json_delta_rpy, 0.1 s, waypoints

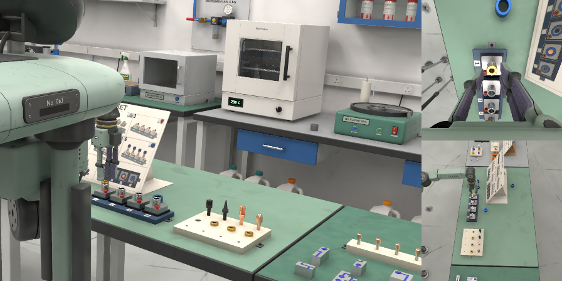R 825 209 90, 0 0 -100, 97 -23 0, 33. Base. Camera -605 -614 584, 92 31 -22, 34 -94 7

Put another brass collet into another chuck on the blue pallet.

{"arm": {"position": {"x": -7.5, "y": -38.0, "z": 22.2}}, "base": {"forward": 0.2, "left": 0.2, "turn_left": 0.0}}
